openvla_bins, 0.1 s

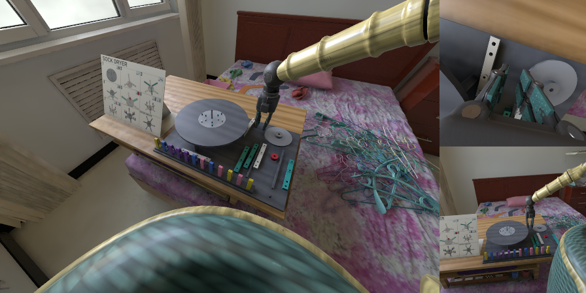R 202 -112 706, 0 65 76, 89 35 -30, 25. Camera 523, 0 -65 -76

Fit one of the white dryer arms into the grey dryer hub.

125 124 131 123 127 132 73
